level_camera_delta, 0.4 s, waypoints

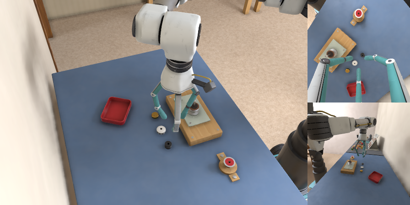R 59 649 516, 0 100 0, -86 0 -52, 44, tips 0 -29 200, 25 14 199, -25 14 200. Camera 759, 0 75 67, 100 0 0

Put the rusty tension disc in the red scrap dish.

R550462568500500499501i500500500m500500500
